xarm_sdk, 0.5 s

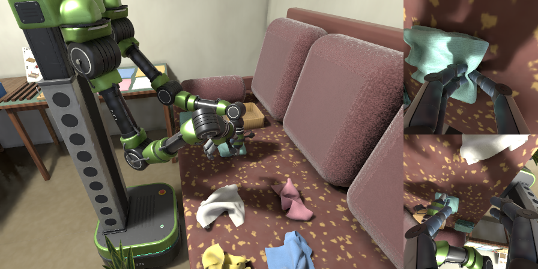R 464 -320 902, 0 42 -91, -94 -32 -15, 70, tips 0 -44 146, 12 43 147, -12 43 147. L 573 -116 720, -1 34 -94, 1 -94 -34, 0, tips 0 6 145, 12 -14 147, -12 -10 148. Base. Camera 322 -1043 1454, 9 83 -55, 99 -14 -5
right.set_servo_cartesian([463.9, -320.0, 901.6, -170.8, 23.3, -67.3])
right.set_gripper_position(471)
right.move_thumb(0.0, -44.2, 145.7)
right.move_index(11.5, 42.6, 146.6)
right.move_middle(-11.5, 42.9, 146.7)
left.set_servo_cartesian([572.9, -116.3, 720.4, -159.9, 0.2, 0.7])
left.set_gripper_position(0)
left.move_thumb(0.0, 5.5, 145.4)
left.move_index(11.5, -13.6, 147.1)
left.move_middle(-11.5, -9.5, 147.9)
base.move(0.0, 0.0, 0.0)

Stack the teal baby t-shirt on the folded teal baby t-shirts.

right.set_servo_cartesian([464.2, -320.1, 901.6, -170.9, 23.3, -67.3])
right.set_gripper_position(473)
right.move_thumb(0.0, -44.5, 145.7)
right.move_index(11.5, 42.4, 146.6)
right.move_middle(-11.5, 43.3, 146.7)
left.set_servo_cartesian([572.1, -112.9, 736.5, -163.5, 0.3, 0.7])
left.move_thumb(0.0, -19.2, 129.1)
left.move_index(11.5, 10.3, 136.4)
left.move_middle(-11.5, 15.0, 135.2)
base.move(0.1, 0.0, 0.0)
